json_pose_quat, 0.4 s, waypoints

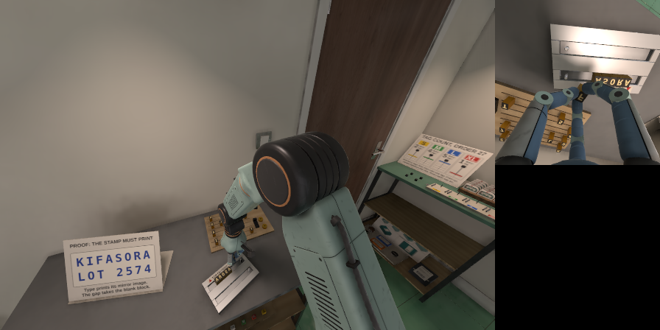R 422 92 70, 0 1 -100, 8 100 1, 11, tips 0 -6 145, 16 7 145, -15 8 146. Base. Camera 54 178 726, 80 -31 -52, -36 -93 0
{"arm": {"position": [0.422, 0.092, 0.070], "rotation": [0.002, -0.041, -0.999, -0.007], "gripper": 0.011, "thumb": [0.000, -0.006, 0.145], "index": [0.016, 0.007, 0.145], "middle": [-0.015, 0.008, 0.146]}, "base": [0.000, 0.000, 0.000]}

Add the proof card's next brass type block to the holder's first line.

{"arm": {"position": [0.406, 0.102, 0.064], "rotation": [-0.001, 0.170, -0.985, -0.005], "gripper": 0.000, "thumb": [0.000, 0.001, 0.141], "index": [0.004, 0.001, 0.139], "middle": [-0.002, 0.002, 0.140]}}
